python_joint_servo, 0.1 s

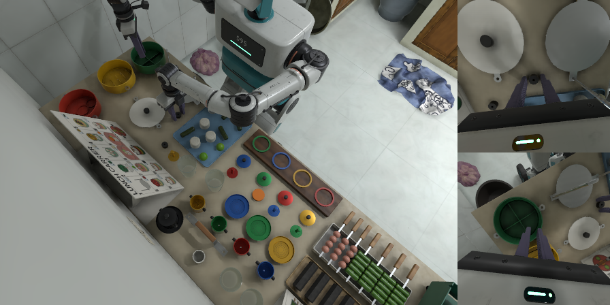R joints 63 89 -51 117 104 -98 67, 338 -389 108, -1 15 -99, 60 79 11, 17. L joints 93 -5 -99 79 -85 82 -6, 408 -99 14, 0 0 -100, -100 0 0, 36. Torso joints 275. Base. Camera 750 466 1045, -32 -26 -91, -69 73 4
right.servo_j([1.106, 1.556, -0.882, 2.045, 1.812, -1.710, 1.167])
right.gripper.move(0.017)
left.servo_j([1.630, -0.091, -1.723, 1.386, -1.485, 1.430, -0.105])
left.gripper.move(0.036)
torso.move(0.275)
base.move(0.000, 0.000, 0.000)

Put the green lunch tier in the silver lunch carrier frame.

right.servo_j([1.107, 1.503, -0.883, 2.069, 1.770, -1.726, 1.259])
left.servo_j([1.624, -0.092, -1.727, 1.384, -1.489, 1.425, -0.106])
torso.move(0.278)
